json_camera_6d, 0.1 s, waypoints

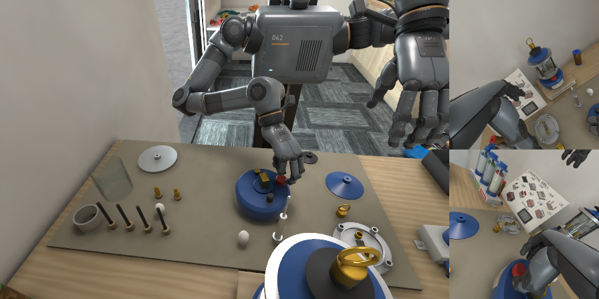R 165 59 604, 5 79 61, 41 55 -73, 44, tips 17 17 124, 26 77 125, 6 77 124, -13 40 67. L 287 -54 390, 2 75 66, 8 -66 75, 96, tips 17 13 122, 29 -106 123, 6 -107 125, -18 -107 121. Base. Camera 562, -2 -75 -66
{"right": {"position": [0.165, 0.059, 0.604], "rotation": [0.913, -0.282, 0.295, 0.406, 0.547, -0.732], "gripper": 0.044, "thumb": [0.017, 0.017, 0.124], "index": [0.026, 0.077, 0.125], "middle": [0.006, 0.077, 0.124], "ring": [-0.013, 0.040, 0.067]}, "left": {"position": [0.287, -0.054, 0.390], "rotation": [-0.996, -0.043, 0.073, 0.083, -0.661, 0.745], "gripper": 0.096, "thumb": [0.017, 0.013, 0.122], "index": [0.029, -0.106, 0.123], "middle": [0.006, -0.107, 0.125], "ring": [-0.018, -0.107, 0.121]}, "base": [0.000, 0.000, 0.000]}

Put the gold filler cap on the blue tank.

{"right": {"position": [0.175, 0.048, 0.608], "rotation": [0.843, -0.363, 0.398, 0.536, 0.503, -0.677], "gripper": 0.045, "thumb": [0.017, 0.016, 0.123], "index": [0.026, 0.077, 0.125], "middle": [0.006, 0.078, 0.124], "ring": [-0.013, 0.040, 0.066]}, "left": {"position": [0.287, -0.055, 0.390], "rotation": [-0.996, -0.043, 0.073, 0.083, -0.661, 0.746], "gripper": 0.096, "thumb": [0.017, 0.013, 0.122], "index": [0.029, -0.106, 0.123], "middle": [0.006, -0.107, 0.125], "ring": [-0.018, -0.107, 0.121]}, "base": [0.000, 0.000, 0.000]}
